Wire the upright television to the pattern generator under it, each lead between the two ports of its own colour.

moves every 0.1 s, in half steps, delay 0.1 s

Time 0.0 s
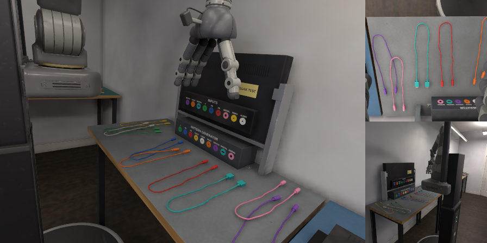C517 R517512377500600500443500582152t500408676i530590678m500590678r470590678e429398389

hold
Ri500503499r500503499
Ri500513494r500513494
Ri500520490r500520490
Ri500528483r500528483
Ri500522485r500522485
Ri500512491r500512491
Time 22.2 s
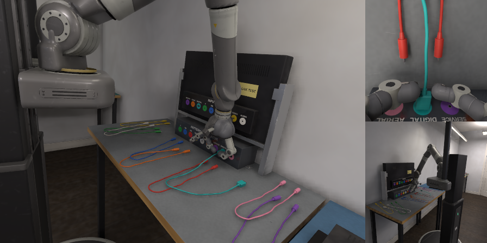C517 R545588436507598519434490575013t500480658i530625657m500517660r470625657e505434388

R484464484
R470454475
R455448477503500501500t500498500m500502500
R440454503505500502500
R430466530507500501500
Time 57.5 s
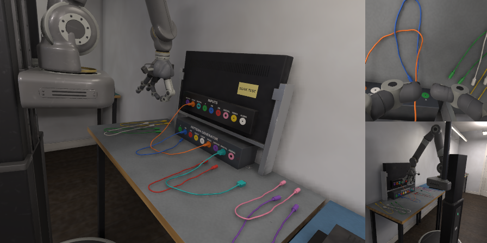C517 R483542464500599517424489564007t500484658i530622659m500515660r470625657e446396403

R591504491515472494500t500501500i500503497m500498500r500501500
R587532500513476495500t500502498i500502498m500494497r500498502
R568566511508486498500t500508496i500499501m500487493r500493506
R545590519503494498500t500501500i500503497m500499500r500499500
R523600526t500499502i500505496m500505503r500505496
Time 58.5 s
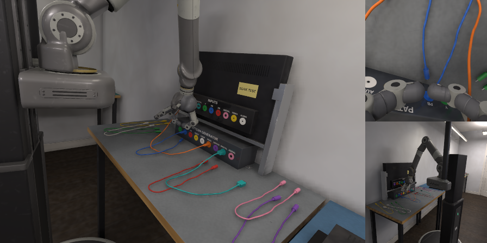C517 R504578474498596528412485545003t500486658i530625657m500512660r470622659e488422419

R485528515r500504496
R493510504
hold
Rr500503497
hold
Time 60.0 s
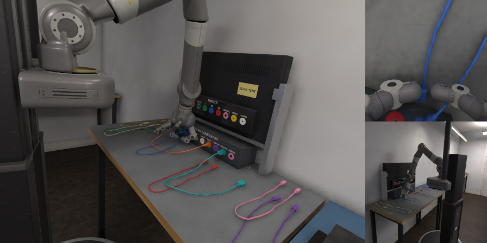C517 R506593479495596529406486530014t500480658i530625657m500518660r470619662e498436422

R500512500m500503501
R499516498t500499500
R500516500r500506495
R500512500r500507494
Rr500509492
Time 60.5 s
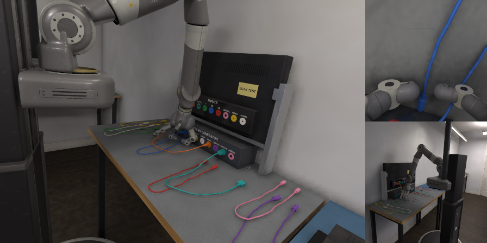C517 R506597479495596529406486530018t500479657i530625657m500521660r470619662e500439423

R497504499m500499500r500505495
Rt500499501r500502498
hold
hold
R499498503t500499502
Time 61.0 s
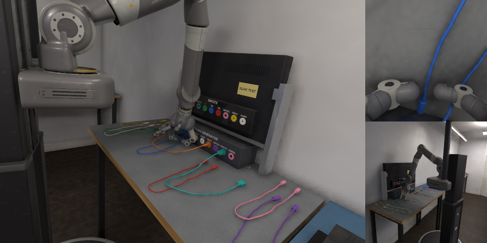C517 R506597479496596529406487530017t500479657i530625657m500520660r470625656e500439423

R501496506
R503498510m500499500
R504502507
R503504505
R502504503t500499500
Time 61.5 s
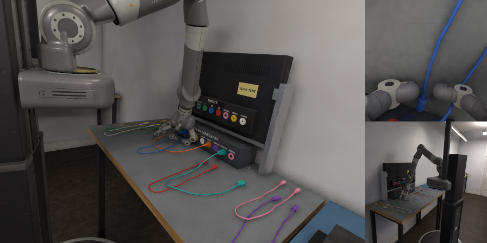C517 R507597480496596529406486530017t500479658i530625657m500520660r470625656e500439424

R501504502
R501504502
Rm500499500
hold
Rt500502501m500495500
Rt500504501m500495500
Rm500495500
Rt500503501m500494500
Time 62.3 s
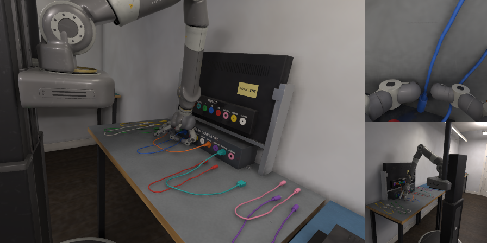C517 R507597480496596529406487530010t500482657i530625657m500515661r470625656e500439424

Rt500503501m500494500
Rt500503501m500494500
Rt500504500m500494499
Rt500504500m500494499
Rt500504500m500494499
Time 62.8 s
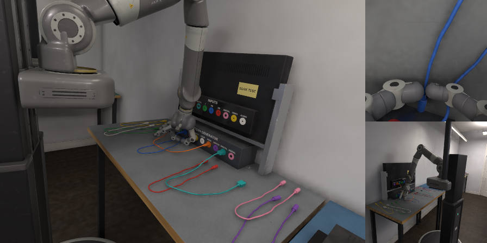C517 R507597480496596529406487530000t500485658i530625657m500509661r470625656e500439424

Rt500504500m500495499
Rt500504500m500495499
Rt500504500m500498499
Rt500507496i500497503m500485491r500496503
Rt500515490i500493506m500473480r500493506
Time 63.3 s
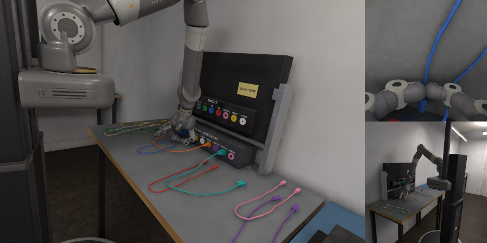C517 R507597480496596529406487530000t500488658i530625657m500508662r470625657e500439424

R498500501t500521484i500493506m500465469r500493506
R497490499i500492506r500492506
R495476496t500520486i500492506m500467472r500492506
R482462485t500517488i500492506m500471477r500492506
R469456476t500514491i500492505m500475482r500492505
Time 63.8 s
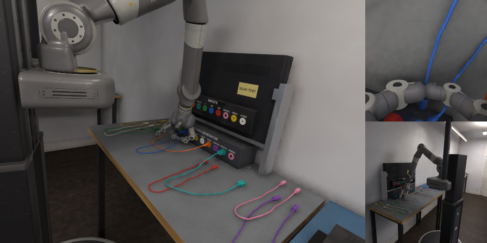C517 R505592479496596529406486530000t500488658i530613667m500506661r470612667e497435422

R475454480t500511493i500492505m500480486r500492505
R487456489i500492505m500479486r500492505
R495474496t500514491i500492505m500476482r500492505
Rt500511493i500492504m500480486r500492504
R500500500i500496502m500481487r500494503
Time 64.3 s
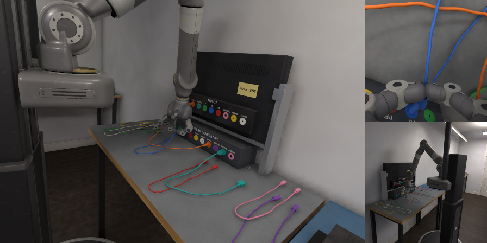C517 R501584476496596529406486530000t500488658i530600674m500507662r470600674e493427418

Ri500498501r500496502
R500496500i500498501r500496501
R496476497497500495500r500497501
R491452496496500489500i500499500
R484426493493500483500i500499500m500479485
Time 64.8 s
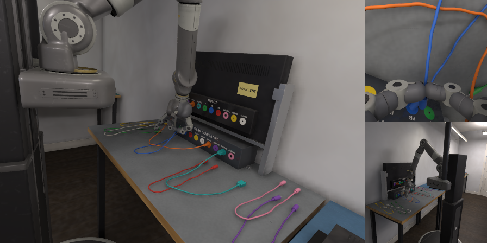C517 R500578476499596528405491530000t500488658i530597676m500507662r470594676e486421419

R483412489491500480500i500499500m500480487
R484414491492500482500i500498500m500479485
R484426493493500483500t500514491m500476482
R488430491493500483500t500516489m500473479
R488430491493502483500t500518488m500470476e401460486
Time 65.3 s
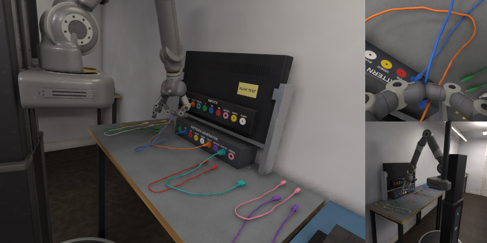C517 R497556473516596522405509530000t500488658i530594676m500506662r470594676e455403421

R488430491494502485500t500520486m500467473
R497436486495506487500t500521484m500465469
R513446479501516493500
R529460470505526502500t500522484
R541484466509530509500t500520486i500499501m500467472r500499500
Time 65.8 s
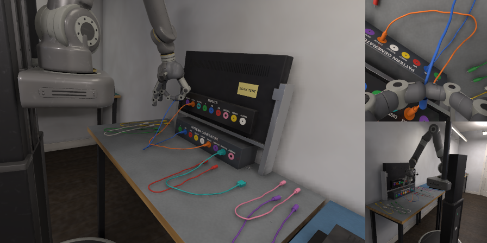C517 R497541469526595519409517539000t500488658i530594676m500506662r470594676e439397413

R543502470513528511500t500517488i500495502m500471477r500495502
R543508474514528513500t500514491i500493503m500475482r500493503
R543508474514528513500t500515490i500497501m500474480r500498501
R543508474515526510500m500475481
R542510477516526507500t500516489i500503499m500472479r500503499
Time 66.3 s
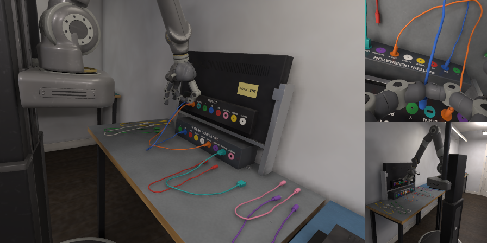C517 R509542461521595524423501563000t500488658i530589678m500506662r470589678e447397407

R544516480516526507500m500473479
R541528484513522507500i500503499m500472479r500503499
R535536497509512504500t500518487m500470475
R522536511t500520485i500502499m500467472r500502499
R510522510t500518487m500470475
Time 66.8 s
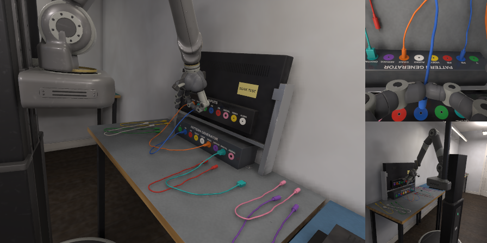C517 R519549457521593531436489576000t500488658i530593677m500506662r470593677e461400403

Rt500520485m500467472
Rt500520486
Rt500517489i500496502m500471478r500496501
Rt500514491i500493503m500476482r500494502
R503500501t500511493i500496502m500480486r500496501
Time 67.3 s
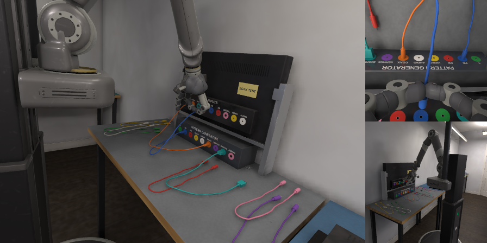C517 R520550459521593531435489576000t500488658i530591678m500506662r470591678e465402403

R510498506501502497500i500501500r500501500
R517496514503502496500i500504499r500503499
R525498520i500504498r500504499
R528498521
R521502518r500502499
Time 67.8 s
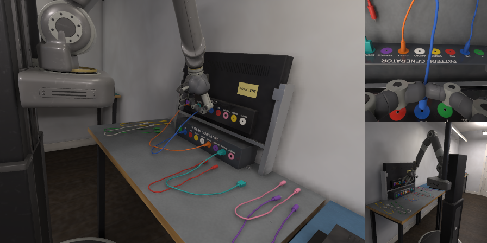C517 R525550462523592532436490576000t500488659i530593677m500506662r470593677e467404406

R513504511
R509502509i500501500
R508500507
R508500507
R509498509t500512492m500478485r500501500
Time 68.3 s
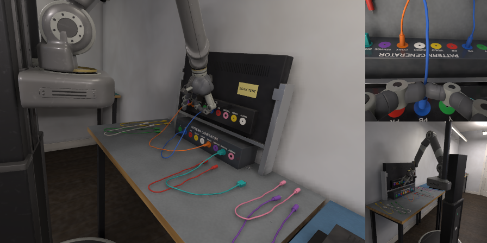C517 R528551465522592532436489576000t500488659i530594677m500506662r470594676e469405408

R508498507t500514490m500475481
Rt500517489m500472479
Rt500518487m500469475
Rt500520485m500467472
R506498506t500522483m500464468
R511498508t500522484
R516500512
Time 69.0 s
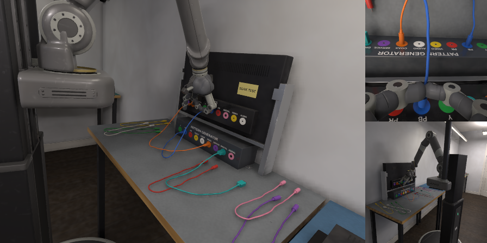C517 R528550466522592532436489576000t500488658i530594677m500506662r470595676e469405409

R518500513
R517500514
R516496512
R516496512501500497500m500465469
hold
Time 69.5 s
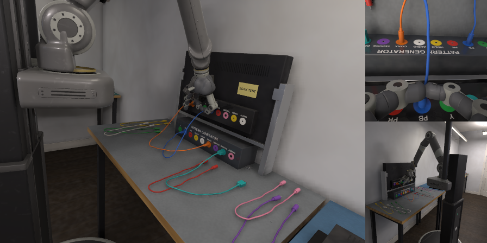C517 R530551466522592531436489576000t500488658i530594677m500506662r470595676e470406410

hold
R506496506
R497496499
R494498497
R494500494
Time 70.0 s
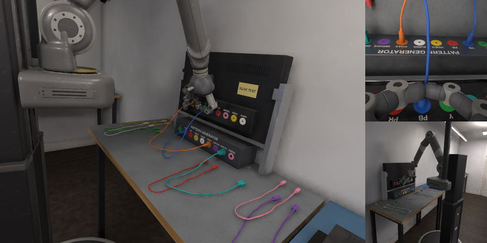C517 R529550466523592532436490576000t500488658i530594677m500506662r470595676e469405409

R495500496
Rt500519486i500498500m500468473r500498501
Rt500518487m500469475
Rt500520485i500499500m500467472r500499500
Rt500521485i500502500m500466471r500501499
Rt500515489i500510496m500475479r500509496
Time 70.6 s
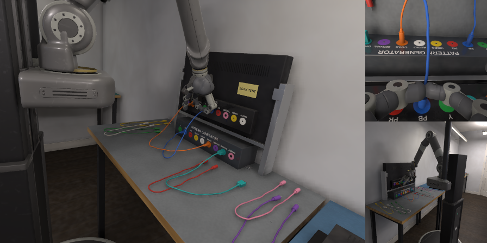C517 R529550466523592532436490576000t500488658i530593677m500506662r470593677e469405408

Rt500503496i500520489m500494492r500520489
Rt500494499i500521487m500509497r500523486
Rt500492500i500519487m500511498r500521485
Ri500514490m500511500r500514489
Ri500509493m500506501
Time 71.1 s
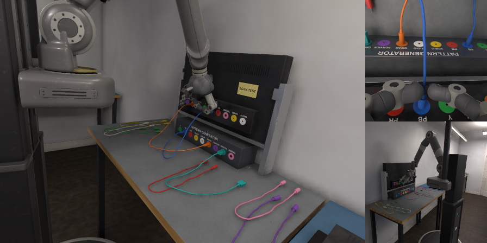C517 R528550465523592532436490576007t500483658i530618663m500514659r470619661e469405408

Rt500499500i500505496m500501500
hold
R502498499
R502496499
R492482490
R479468479
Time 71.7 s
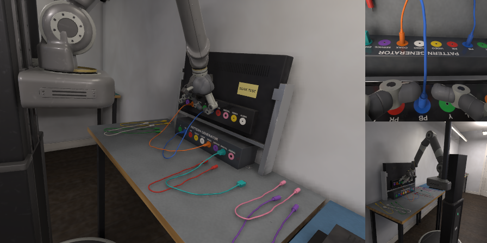C517 R528550465523592532436490576013t500481658i530625657m500517660r470624657e469405408

R466456464
R463454450499498503500t500505500m500496500
R484466429497494506500m500495500
R506482412495490512500t500502499m500497499
R520494404492488514500t500507496i500497503m500489494r500495504
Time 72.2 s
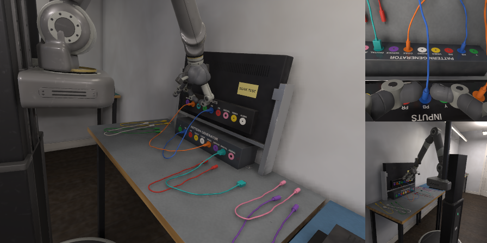C517 R522539451520593531434489574005t500485658i530625657m500514660r470624657e456397396

R526502406492488514500t500501499i500499501m500496498r500500501
R525524417493490513500t500506497i500497503m500490495r500495504
R525550434494492510500t500499501i500501499m500501502r500502498e560524497
R521576463494494506500t500499502m500504503r500503498
R512592493497498502500t500498502i500502498
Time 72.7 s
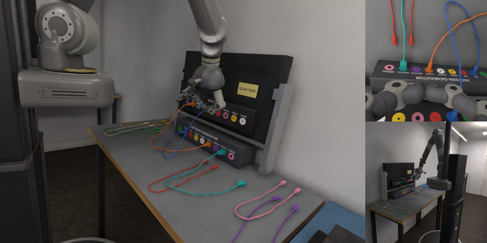C517 R528546429507596527428486568000t500487656i530623659m500508658r470622659e468402393

R509598504
R506598503e588558481
R504596503e584564470
R502590503e577564474
R501572502
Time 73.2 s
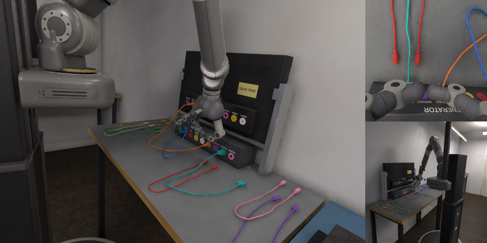C517 R530571429505596526428486568002t500486658i530624657m500511660r470625657e488415390

R499552503
R498528501
R500508500
hold
hold
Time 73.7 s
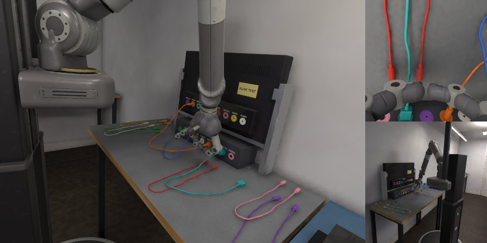C517 R530583430506596526428486568002t500486658i530624657m500512660r470625657e497424387

hold
R492520490502498499500
R484538484504498495500
R488546486
R494542494t500496500m500505500
R498528501t500493500m500508500
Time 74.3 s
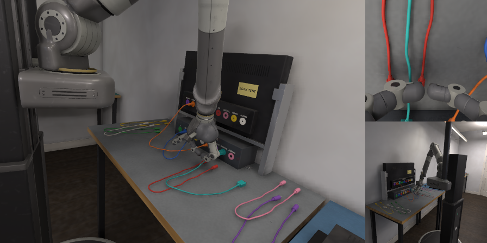C517 R527591427508596528427486567002t500486658i530625657m500512660r470625657e504433380

R500512500
R499506498
R500506500
R501510502
R500516500
